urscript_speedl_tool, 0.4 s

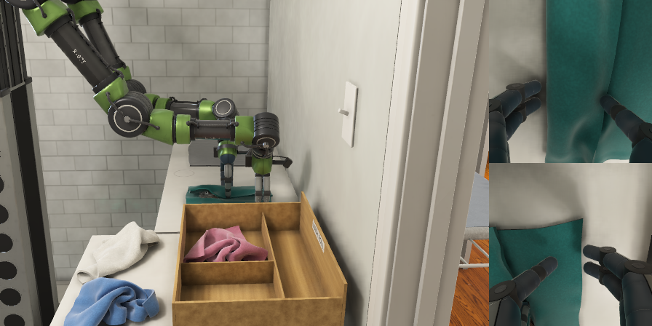R 53 563 1327, 0 100 1, 7 1 -100, 30, tips 0 -24 145, 12 23 147, -12 23 147. L -46 580 1453, 1 100 -5, 7 -5 -100, 71, tips 0 45 145, 12 -43 147, -12 -44 147. Base. Camera 602, 0 32 95, 100 -1 0

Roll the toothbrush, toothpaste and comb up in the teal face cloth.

speedl(in_tool([0.000, 0.000, 0.000, 0.00, 0.00, 0.00]), a=5) # right
rq_move(194) # right
set_thumb([0.000, 0.000, 0.000]) # right
set_index([0.000, 0.000, 0.000]) # right
set_middle([0.000, 0.000, 0.000]) # right
speedl(in_tool([0.001, -0.004, 0.000, -0.02, -0.02, 0.00]), a=5) # left
rq_move(157) # left
set_thumb([0.000, -0.029, 0.000]) # left
set_index([0.000, 0.030, 0.000]) # left
set_middle([0.000, 0.030, 0.000]) # left
set_base([0.000, 0.000, 0.000])
